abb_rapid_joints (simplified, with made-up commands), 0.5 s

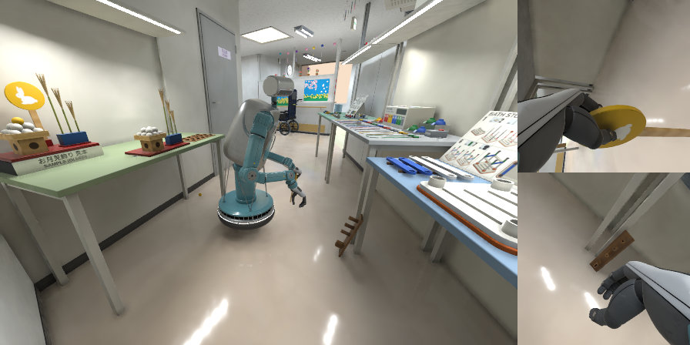R joints 9 24 -33 111 -11 -64 50, 406 -173 365, -17 3 -98, 98 -11 -17, 29, tips 15 25 124, 21 68 125, 4 68 126. L joints 0 7 -17 105 -50 -66 41, 396 297 367, -14 49 -86, -96 -28 0, 4, tips 17 -33 125, 27 -50 125, 4 -55 126. Torso joints 19. Base. Camera 356 -1312 1036, -17 91 -37, 98 18 -1
T_ROB_R: MoveAbsJ [9.0,23.6,-32.9,111.4,-11.3,-64.4,50.1], v10, fine, tool0;
T_ROB_R: g_MoveTo 28.7;
T_ROB_R: Set_thumb [15.2,24.6,124.0];
T_ROB_R: Set_index [21.2,68.2,125.4];
T_ROB_R: Set_middle [4.4,68.3,125.7];
T_ROB_L: MoveAbsJ [-0.1,7.0,-17.0,105.0,-49.9,-66.1,40.7], v10, fine, tool0;
T_ROB_L: g_MoveTo 3.9;
T_ROB_L: Set_thumb [16.8,-33.5,125.0];
T_ROB_L: Set_index [27.4,-49.6,125.3];
T_ROB_L: Set_middle [4.4,-55.1,125.8];
Set_torso [19.3];
Set_base [0.0,0.0,0.0];

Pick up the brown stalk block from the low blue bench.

T_ROB_R: MoveAbsJ [9.1,23.6,-32.9,111.3,-11.2,-64.4,50.0], v80, fine, tool0;
T_ROB_R: g_MoveTo 29.0;
T_ROB_R: Set_thumb [15.1,24.7,124.0];
T_ROB_R: Set_middle [4.4,68.4,125.7];
T_ROB_L: MoveAbsJ [-0.1,7.0,-16.9,105.0,-49.8,-66.1,40.6], v100, fine, tool0;
T_ROB_L: g_MoveTo 0.0;
T_ROB_L: Set_thumb [18.2,-58.5,115.3];
T_ROB_L: Set_index [19.2,-36.0,119.2];
T_ROB_L: Set_middle [4.7,-46.6,121.6];
Set_base [43.2,5.9,-1.1];
